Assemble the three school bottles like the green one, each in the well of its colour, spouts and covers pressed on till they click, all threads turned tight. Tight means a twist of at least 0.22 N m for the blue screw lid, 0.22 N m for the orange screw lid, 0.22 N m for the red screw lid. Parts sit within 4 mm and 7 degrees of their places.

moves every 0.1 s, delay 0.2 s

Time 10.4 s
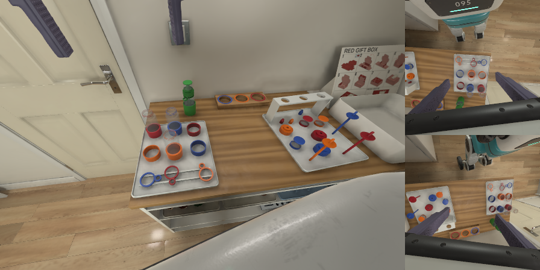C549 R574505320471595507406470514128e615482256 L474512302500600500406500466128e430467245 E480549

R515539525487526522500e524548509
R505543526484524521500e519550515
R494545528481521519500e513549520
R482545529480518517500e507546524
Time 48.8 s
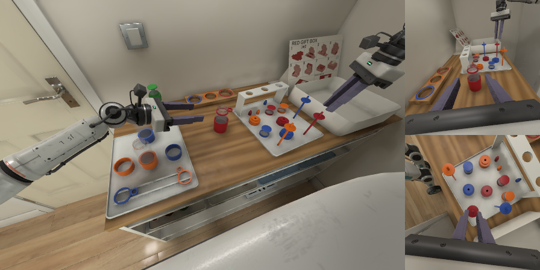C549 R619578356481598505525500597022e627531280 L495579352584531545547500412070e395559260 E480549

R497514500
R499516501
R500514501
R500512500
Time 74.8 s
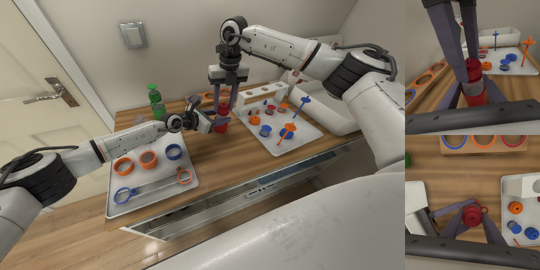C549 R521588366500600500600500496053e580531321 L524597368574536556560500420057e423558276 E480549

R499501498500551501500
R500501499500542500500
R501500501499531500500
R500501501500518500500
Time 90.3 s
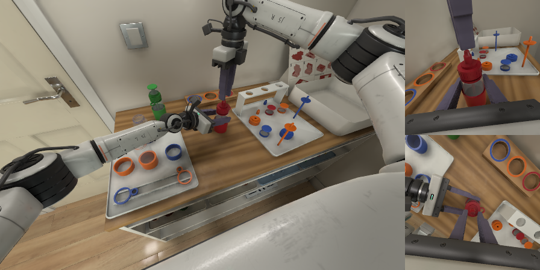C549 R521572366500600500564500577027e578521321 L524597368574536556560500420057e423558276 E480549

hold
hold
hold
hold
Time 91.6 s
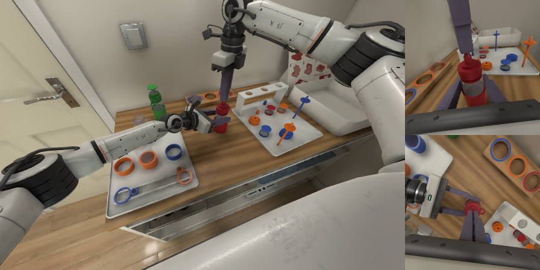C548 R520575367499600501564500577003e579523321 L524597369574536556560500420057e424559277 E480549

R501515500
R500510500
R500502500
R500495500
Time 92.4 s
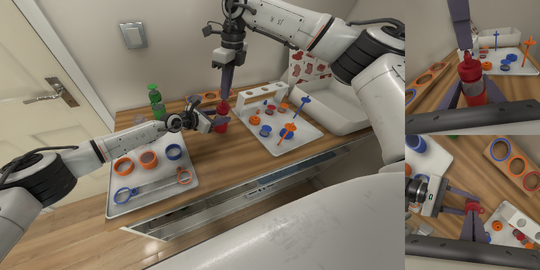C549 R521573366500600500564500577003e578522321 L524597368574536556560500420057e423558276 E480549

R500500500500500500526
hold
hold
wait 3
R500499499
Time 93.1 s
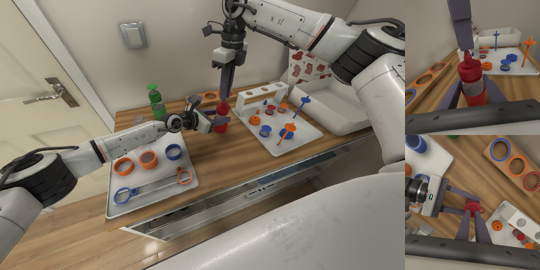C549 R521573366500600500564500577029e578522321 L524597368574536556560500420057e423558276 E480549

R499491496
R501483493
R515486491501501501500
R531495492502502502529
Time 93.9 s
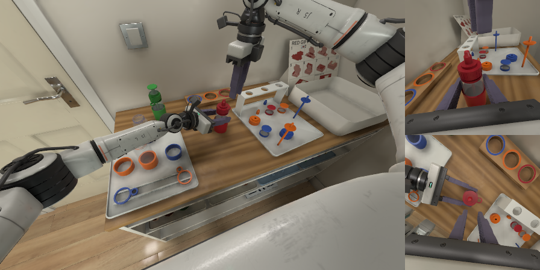C549 R532569363497600503565500576029e590522316 L524597368574536556560500420057e423558276 E480549

R542519516502502502500
R541520517502502502500e519506487
R540521519502501502500
R539521520502501502500
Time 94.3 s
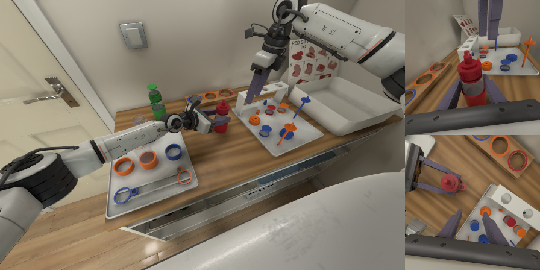C549 R551577369493600505567501574058e602527310 L524597368574536556560500420057e423558276 E480549

R538522521503501502500
R537522522503501502500
R537522523502502502500
R535523524502502502500
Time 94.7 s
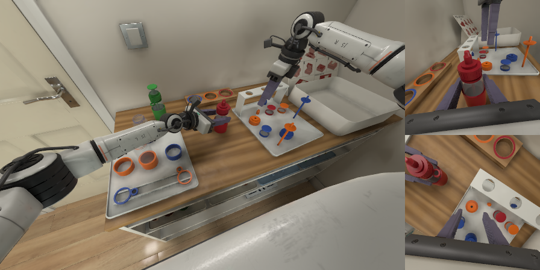C549 R571588379490599509568501573058e608531305 L524597368574536556560500420057e423558276 E480549

R530524524503501501500
R526523524503501501500
R519518521502501501500
R511513515
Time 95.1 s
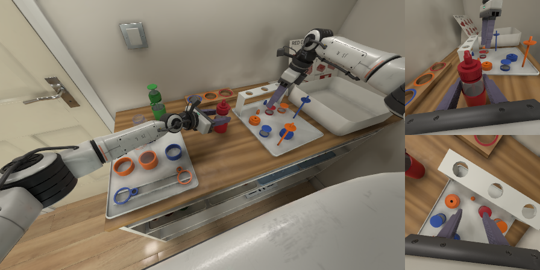C549 R586598390487598512569501572058e605534308 L524597368574536556560500420057e423558276 E480549

R505507508501500500500
hold
hold
hold
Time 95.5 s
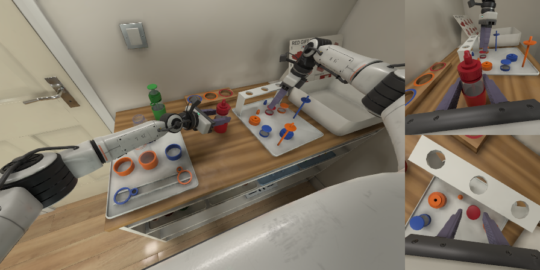C549 R591603395485598513570501572058e601536311 L524597368574536556560500420057e423558276 E480549

hold
hold
hold
R499499501
hold
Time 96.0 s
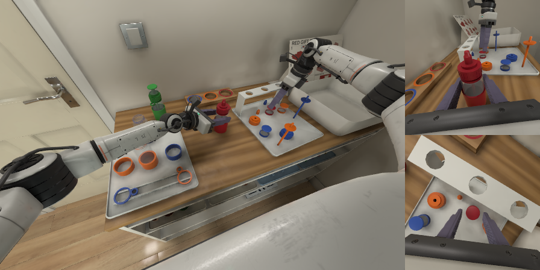C549 R591603395486598514570500572058e601536311 L524597368574536556560500420057e423558276 E480549

hold
hold
R500509500
R499517500
R499521500
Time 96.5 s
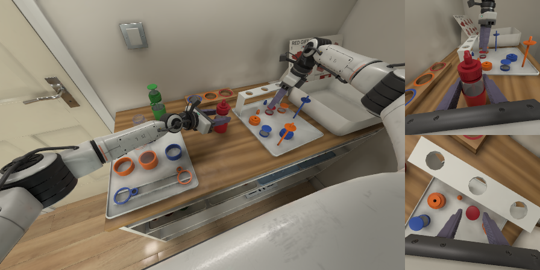C549 R590603396486598514570500572058e600536311 L524597368574536556560500420057e423558276 E480549

R500519500
R500515499
R500511500
R500506500
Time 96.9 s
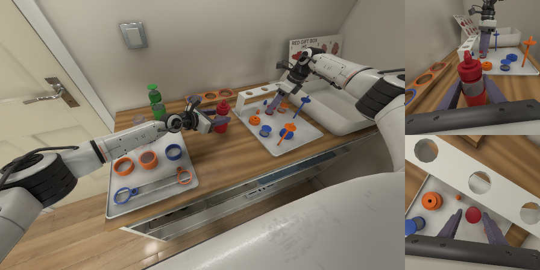C549 R590611396486598513570500572058e600539312 L524597368574536556560500420057e423558276 E480549

hold
R500500500
R500500500500501500478
hold
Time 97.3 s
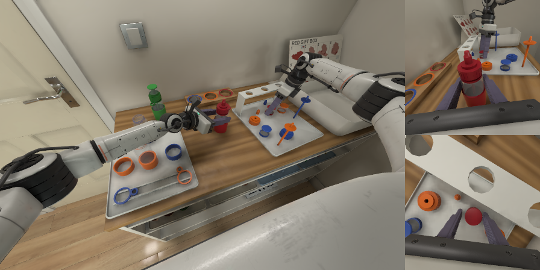C549 R590614396486598514570500572058e599540312 L524597368574536556560500420057e423558276 E480549

hold
hold
hold
hold
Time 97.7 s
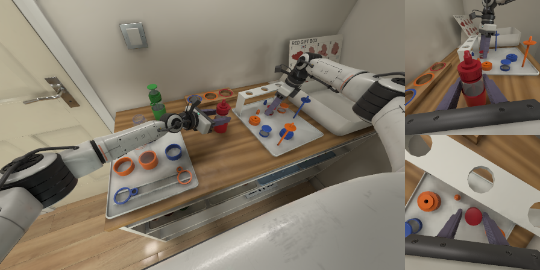C549 R590614396486598514570500571043e599540312 L524597368574536556560500420057e423558276 E480549

hold
hold
hold
R500500500500500500490
hold
hold
hold
hold
R500500500500500500504
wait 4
R498490497500499500500
R495480493
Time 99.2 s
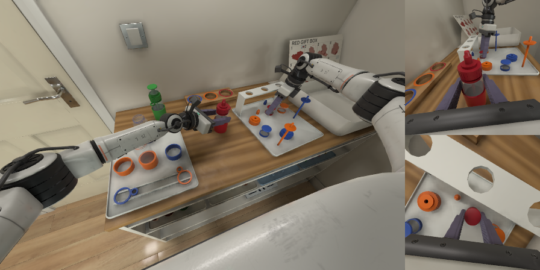C549 R590614396486598514570500571040e599540312 L524597368574536556560500420057e423558276 E480549

R486474484500498500500
R476473476500497500500
R471473473500496500500
R467473474499496501500e513489490
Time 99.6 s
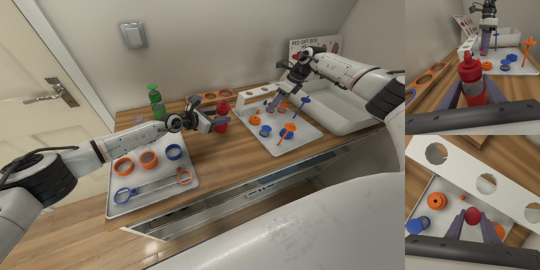C549 R585605391486598514569499573040e607536306 L524597368574536556560500420057e423558276 E480549

R465474476499496501500e506490495
R463475478499496500500e502492497
R462475479499496500500
R461475479499495501500
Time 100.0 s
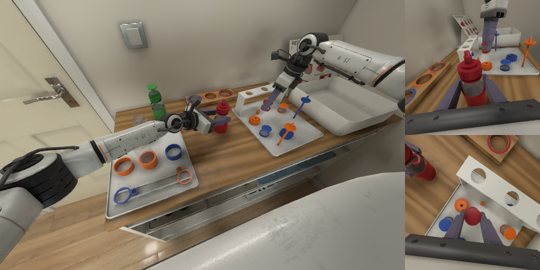C549 R571593380485598513564499577040e611532302 L524597368574536556560500420057e423558276 E480549

R461475480499496501500
R461476482499496500500
R459477483499496500500
R459478483499496500500
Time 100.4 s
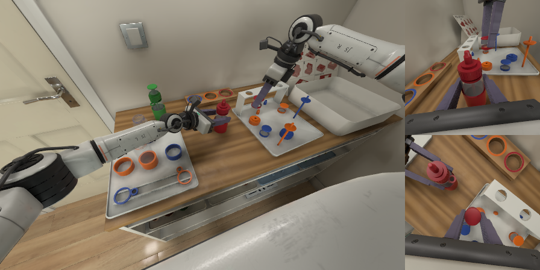C549 R553582371484598512559500580040e608529305 L524597368574536556560500420057e423558276 E480549

R458478485500496500500
R457479488500496501500e479489514
R458483492499496501500e475488515
R461489498499496500500
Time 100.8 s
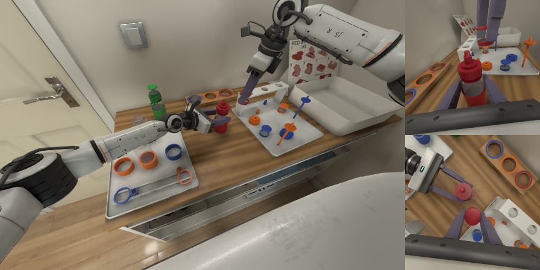C549 R535572364484598511554500584040e600525311 L524597368574536556560500420057e423558276 E480549

R476499507500497500500
R491506512
R499506509501499501500
hold
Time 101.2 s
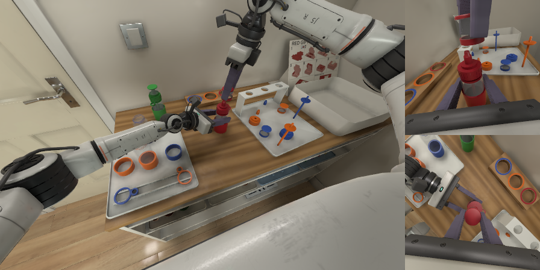C549 R521569364483598509550501587040e591523316 L524597368574536556560500420057e424558276 E480549

hold
hold
R499506500
R498511500500500502500
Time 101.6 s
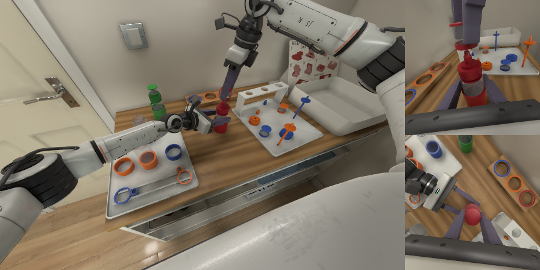C549 R521570366483598509549500587040e591524316 L524597368574536556560500420057e423558276 E480549

R500514500502500504500
R502514499504500506500
R502512499504500508500
R502509499504500508490
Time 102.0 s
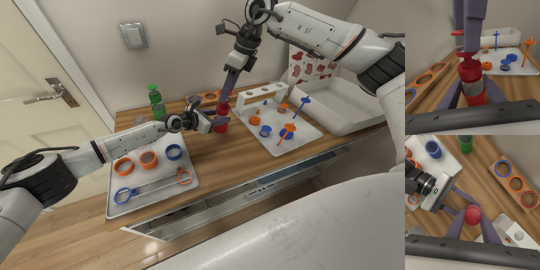C549 R521574366480597511549501587040e593526315 L524597368574536556560500420057e423558276 E480549

R501506499503500506500
R500504499
R498502501
R497501502
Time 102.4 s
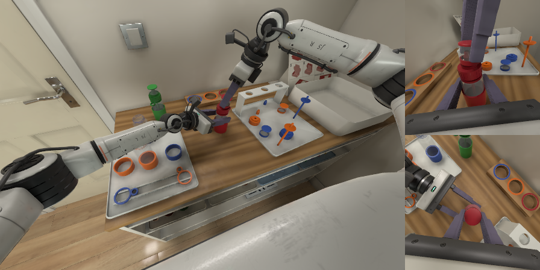C549 R521579366469594517549501587042e601530311 L524597368574536556560500420057e423558276 E480549

R498501501498500496500
R499502500496500493500
R499502500495500492500
R499502500496500492500
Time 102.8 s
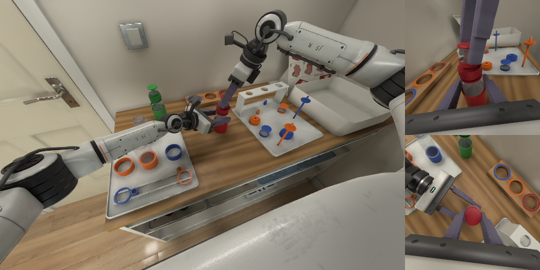C549 R521580366473595514549501587042e597529313 L524597368574536556560500420057e423558276 E480549

R500501500498500495500
hold
R500500500
hold
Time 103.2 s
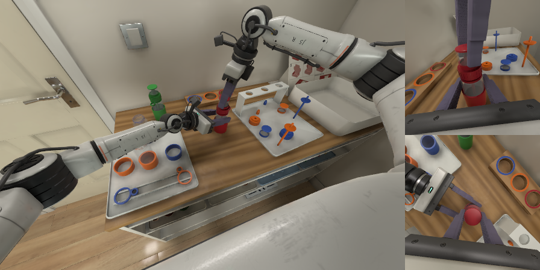C549 R520580366482598510549501587042e592528316 L524597368574536556560500420057e423558276 E480549

R500501500
R500505500
R500509500
R500513499
R500515499
R500516499
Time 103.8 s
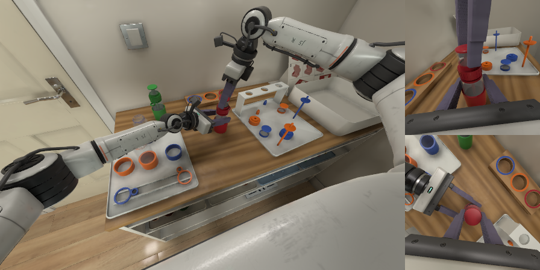C549 R520581367481598511549500587042e593529316 L524598369574536556560500420057e423559277 E480549

R500514500
R500509499
R500503499
R500501499
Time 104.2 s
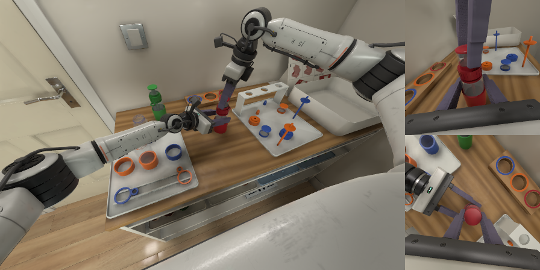C548 R520581367481598511549500587042e592529316 L524598369574537556560500420057e423558277 E480549

hold
hold
R500501499499500500514 L500499500500500500515
hold
hold
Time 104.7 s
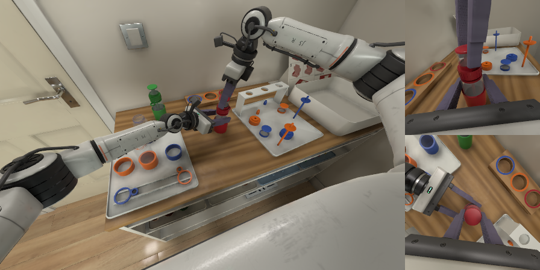C549 R520581366482598511550500587042e593529316 L524597368574537556560500420057e423558276 E480549

hold
hold
hold
R500494500 L496499497
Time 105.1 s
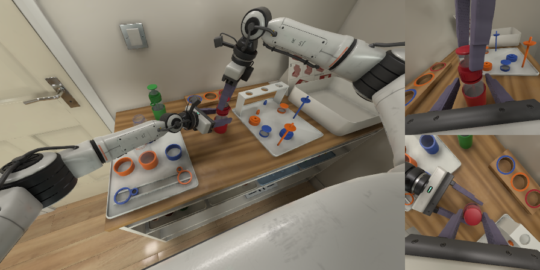C549 R520581366482598510550500587056e593529316 L524597368574536556560500420072e423558276 E480549

R500483500 L488495491
R499478500 L483491488
R499482500 L482490488500499500500e478464501
R500488501e498492500 L484490488500498499500e485449505
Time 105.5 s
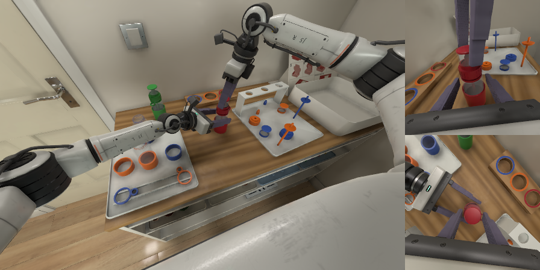C549 R520576366482598510550501587056e592527316 L520596366574536556560500420072e417553276 E480549

R501489501 L482491490500498499500e491447502
R500488498501503502500e499497501 L476487499500495500500e496453500
R500487495503509504500e512497494 L471479512500492500500e500457498
R502484491505516507500 L471475526500490500500e503466498
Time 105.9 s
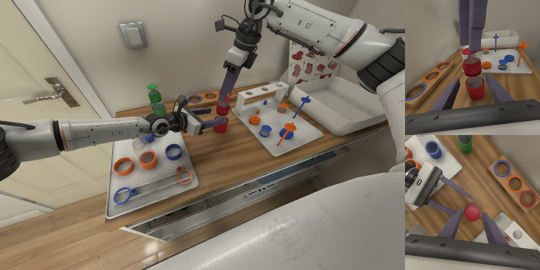C549 R520571366482598510550501587056e591524316 L513591362573535558562500422072e413535277 E480549

R502480487507522509500 L476476536501489500500e510478501
R502478484509525509516 L480477542501489500500
R503480481510526509500 L483478544501489499500
R501490483511526508500 L484479545501488499500
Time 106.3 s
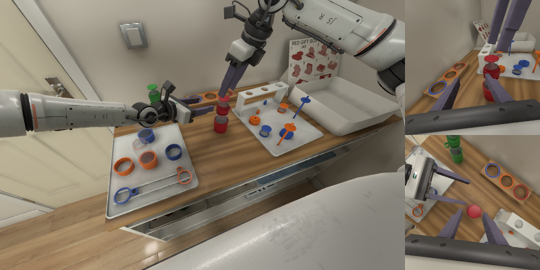C549 R521563362476594522568500573056e599523312 L501581372564535569573500432072e414521277 E480549

R499507488511525507500 L486480545501488500500
R498519497512525505500 L486480544501489500500
R498523506512525504500 L485481542501489500500
R498523513512524503500 L485484531501491499500
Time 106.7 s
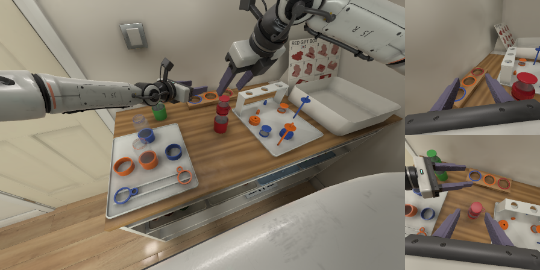C549 R521560355479585547591500541072e606523307 L494572392552533579584500445072e424519280 E480549

R500522516512523502500 L486489515501493500500
R500520518512523501500 L489494504501495500500
R500517519512523500500e463507520 L494496501
R500519516510519499500e465508517
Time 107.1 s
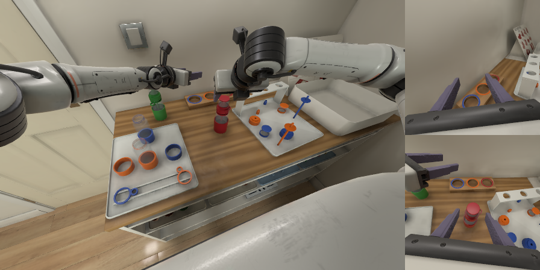C549 R521570360497574567600500505072e598526313 L488565405541532585590500457072e432519281 E480549

R500524511507513499500e475511511
R501527505504507499500e485513506 Le500501500
R501525502
R500517500
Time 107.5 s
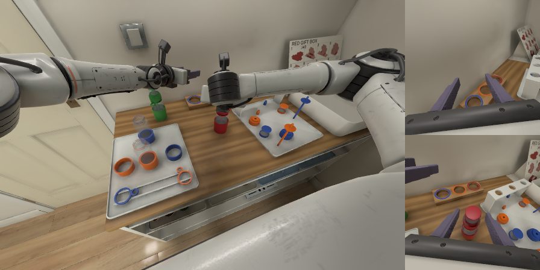C549 R521579367518563576597500477072e584531320 L486564405539531587591500459072e433517281 E480549

R500509499
hold
hold
hold
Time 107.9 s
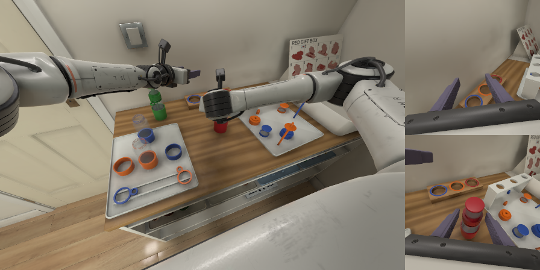C549 R521587367520562576597500475072e582535321 L486564405539531587591500459072e433517281 E480549

R499508499
R498516498
R498520498
R498520499
R499517500
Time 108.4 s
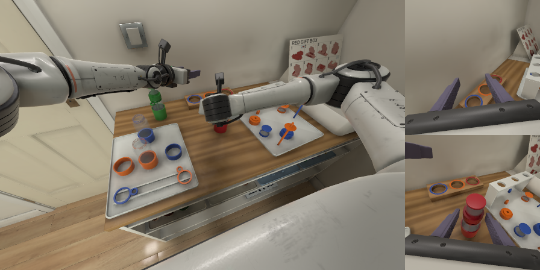C549 R520591367520562576597500475072e581537321 L486564405539531587591500459072e433517281 E480549

R500511500
R500506500
R500502500
hold
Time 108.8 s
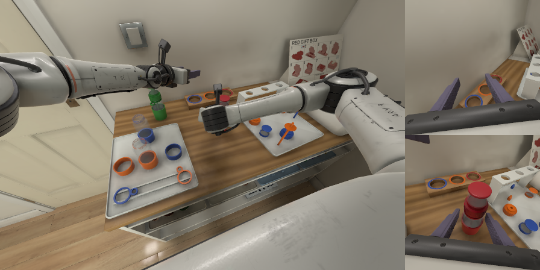C549 R520597367520562576597500475072e580540321 L486564405539531587591500459072e433517281 E480549

R500500500500500500478
hold
hold
hold
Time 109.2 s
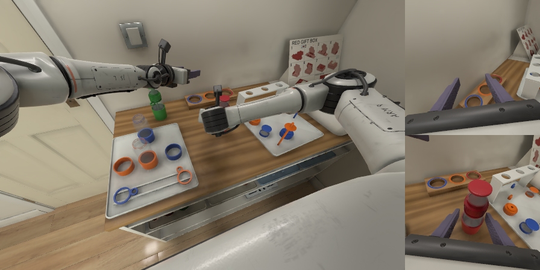C549 R520598367520562576597500475068e580540321 L486564405539531587591500459072e433517281 E480549

hold
hold
hold
R500500500500500500490
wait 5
R501489501
R501478505500498500500
R503473517500495500500
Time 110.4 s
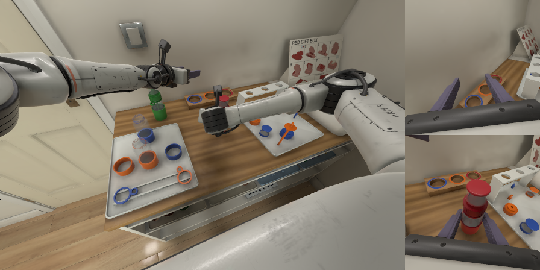C549 R520596367520562576597500475057e580540321 L486564405539531587591500459072e433517281 E480549

R506473530500492500500e522481493
R508477539500490500500e526482490
R509482543500490501500
R509486545500490501500
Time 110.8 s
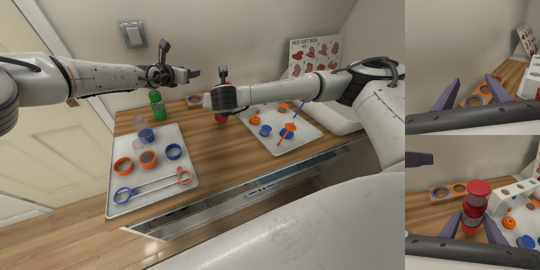C549 R522585379511562577599500486057e589532318 L486564405539531587591500459072e433517281 E480549

R509489546501489500500
R509491547501489500500
R510493547501490500500
R510495547501490500500
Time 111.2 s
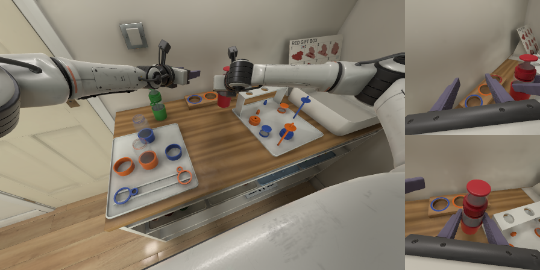C549 R527580399499563578600500502057e595531314 L486564405539531587591500459072e433517281 E480549

R509497547500490500500e496497502 Le500500500
R509500547500490500500
R509502546501490500500
R509509543501490500500
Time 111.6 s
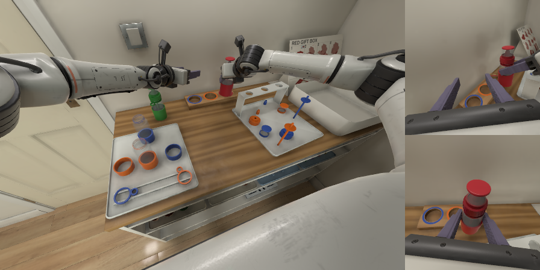C549 R531579418488563577599500515057e595531315 L486564405539531587591500459072e433517281 E480549

R507513538501491500500
R504517525500494500500
R501518512500496500500
R500512503
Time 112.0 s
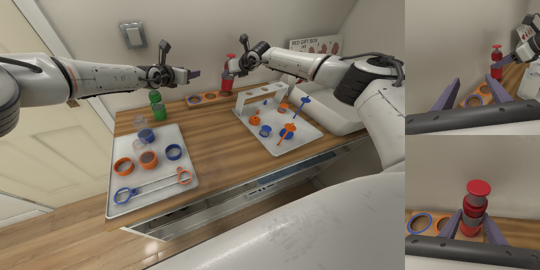C549 R535583435477562575596500529057e587533319 L486564405539531587591500459072e433517281 E480549

R500504500
hold
hold
hold
hold
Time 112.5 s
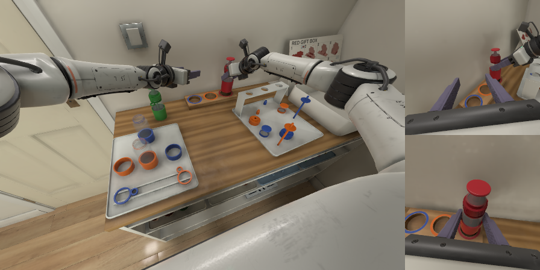C549 R535587437476562574595500531057e584536320 L486564405539531587591500459072e433517281 E480549

R500501500
hold
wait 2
R499504499
R499509499501500501500
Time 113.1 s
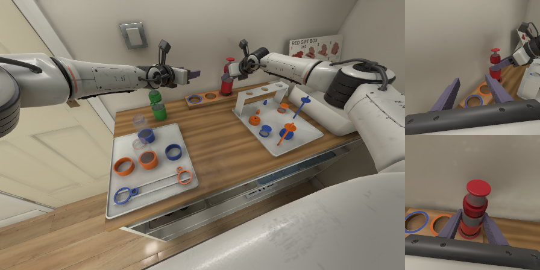C549 R535587437476562574595500531057e584536320 L486564405539531587591500459072e433517281 E480549

R499511499
R500511499
R500509500
R500509500
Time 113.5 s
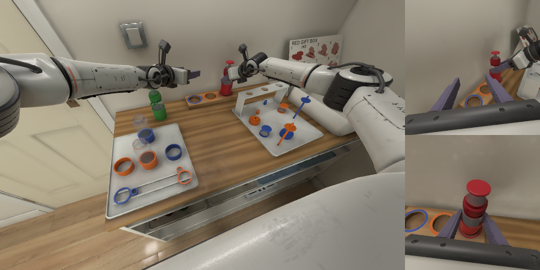C549 R534592437475562575595501531057e584539320 L486564405539531587591500459072e433517281 E480549

R499509499
R499506500
R499504500
hold
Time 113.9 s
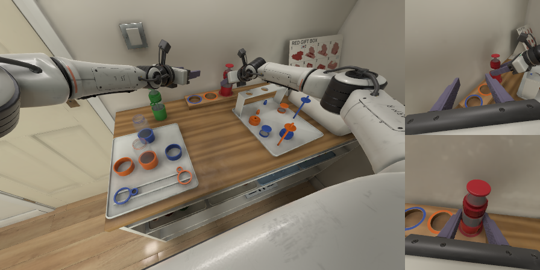C549 R535595437475562575595500531057e583540320 L486564405539531587591500459072e433517281 E480549

R500501499
hold
hold
R500502500499500500513
